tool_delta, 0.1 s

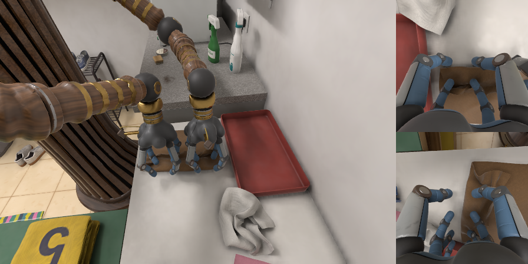R -151 557 355, 3 95 -31, 64 22 74, 70, tips 0 -44 179, 45 0 179, 0 45 178, -44 0 179. L 0 556 366, 2 95 -30, -64 -22 -74, 69, tips 0 45 179, 45 0 179, 0 -44 179, -44 0 179. Base. Camera 1419, -4 74 68, 100 5 0

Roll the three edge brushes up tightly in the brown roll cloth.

R500499501500500500501t500500500i500500500m500500501r500500500 L501500501500500500500t500500500i499500500m500500500r497499501 B500500500
